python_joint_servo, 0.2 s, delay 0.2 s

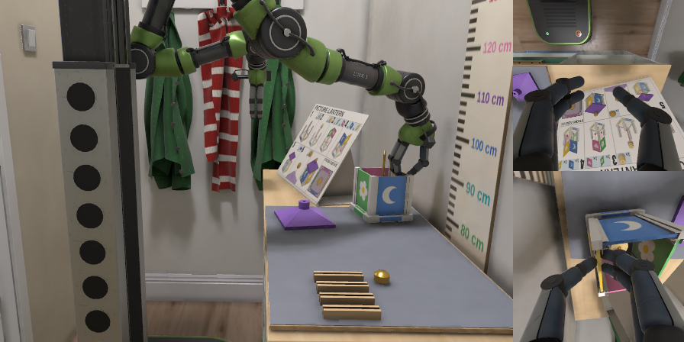R joints -19 34 44 5 -43 -171, 659 11 128, -14 15 -98, -98 -19 11, 3, tips 0 -10 144, 12 10 146, -12 10 146. L joints 4 -30 138 -40 -98 -108, 272 304 253, 1 0 -100, 9 100 0, 41, tips 0 30 145, 12 -28 147, -12 -28 146. Torso joints 769. Base. Camera 277 -1116 395, 0 97 -23, 100 1 1
right.servo_j([-0.328, 0.601, 0.760, 0.086, -0.756, -2.979])
right.gripper.move(0.003)
right.move_thumb(0.000, -0.010, 0.144)
right.move_index(0.012, 0.010, 0.146)
right.move_middle(-0.012, 0.010, 0.146)
left.servo_j([0.068, -0.522, 2.407, -0.695, -1.703, -1.889])
left.gripper.move(0.041)
left.move_thumb(0.000, 0.030, 0.145)
left.move_index(0.012, -0.028, 0.147)
left.move_middle(-0.012, -0.028, 0.146)
torso.move(0.769)
base.move(0.000, 0.000, 0.000)

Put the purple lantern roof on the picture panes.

right.servo_j([-0.328, 0.593, 0.779, 0.085, -0.766, -2.978])
right.gripper.move(0.010)
right.move_thumb(0.000, -0.014, 0.145)
right.move_index(0.012, 0.014, 0.146)
right.move_middle(-0.012, 0.013, 0.146)
left.servo_j([0.068, -0.523, 2.408, -0.695, -1.703, -1.889])
left.move_thumb(0.000, 0.029, 0.145)
left.move_index(0.012, -0.029, 0.147)
